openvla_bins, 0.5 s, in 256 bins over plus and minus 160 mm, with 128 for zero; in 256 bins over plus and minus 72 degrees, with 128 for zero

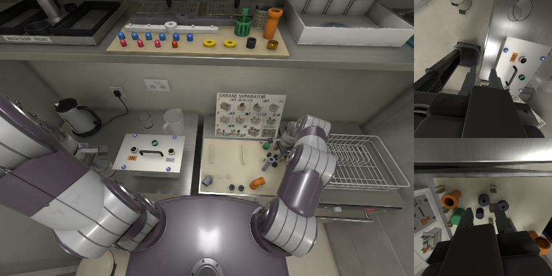R 427 90 973, 0 55 83, 13 83 -55, 48. L -390 120 573, 0 55 84, 2 -84 55, 32. Base. Camera 901, 0 -55 -83

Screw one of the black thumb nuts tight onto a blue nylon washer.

135 143 146 128 128 128 131 128 128 128 128 128 128 86 128 128 128
